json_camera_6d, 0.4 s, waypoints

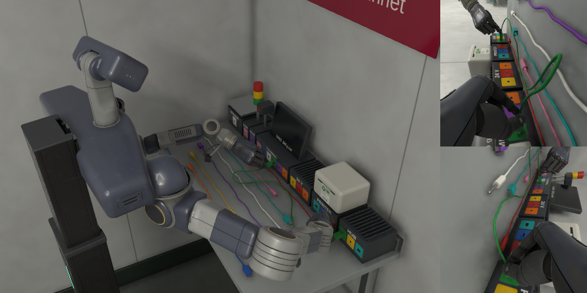R 339 276 1405, 67 40 62, -41 -50 77, 0, tips 18 37 125, 17 52 126, 6 43 69, -10 41 61, -21 40 55. L 160 69 1720, 76 38 53, -39 -39 84, 0, tips 22 -41 124, 16 -56 127, 6 -44 69, -10 -41 61, -21 -40 55. Base. Camera 1091, -5 -82 -57
{"right": {"position": [0.339, 0.276, 1.405], "rotation": [-0.618, 0.768, 0.168, -0.408, -0.496, 0.766], "gripper": 0.000, "thumb": [0.018, 0.037, 0.125], "index": [0.017, 0.052, 0.126], "middle": [0.006, 0.043, 0.069], "ring": [-0.010, 0.041, 0.061], "little": [-0.021, 0.040, 0.055]}, "left": {"position": [0.160, 0.069, 1.720], "rotation": [-0.519, 0.841, 0.151, -0.387, -0.389, 0.836], "gripper": 0.000, "thumb": [0.022, -0.041, 0.124], "index": [0.016, -0.056, 0.127], "middle": [0.006, -0.044, 0.069], "ring": [-0.010, -0.041, 0.061], "little": [-0.021, -0.040, 0.055]}, "base": [0.000, 0.000, 0.000]}

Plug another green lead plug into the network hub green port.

{"right": {"position": [0.360, 0.274, 1.408], "rotation": [-0.614, 0.770, 0.173, -0.404, -0.494, 0.770], "gripper": 0.000, "thumb": [0.016, 0.045, 0.123], "index": [0.018, 0.047, 0.124], "middle": [0.006, 0.043, 0.069], "ring": [-0.010, 0.041, 0.061], "little": [-0.021, 0.040, 0.055]}, "left": {"position": [0.178, 0.059, 1.734], "rotation": [-0.505, 0.848, 0.157, -0.400, -0.392, 0.828], "gripper": 0.000, "thumb": [0.015, -0.044, 0.123], "index": [0.017, -0.047, 0.124], "middle": [0.006, -0.044, 0.069], "ring": [-0.010, -0.041, 0.062], "little": [-0.021, -0.039, 0.056]}, "base": [0.000, 0.000, -0.001]}
